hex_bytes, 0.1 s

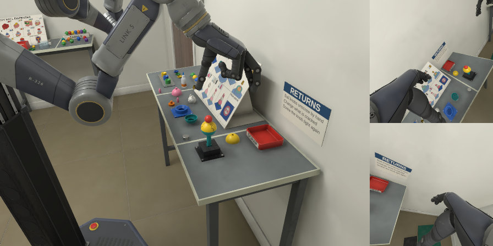R 75 234 529, 0 100 0, 99 0 -13, 96, tips 15 -12 123, 23 106 124, 6 106 125, -10 40 66, -21 39 60. L -99 163 974, 0 100 0, -99 0 13, 96, tips 15 12 123, 21 -106 124, 4 -106 125, -13 -107 122, -28 -104 102. Base. Camera 613, -3 53 85, 100 7 0

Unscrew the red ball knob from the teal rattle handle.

7FF8068038008008000008008008008008008008008008008008008008008008008017F980280080080000080080080080080080080080080080080080080080080091887A7CD
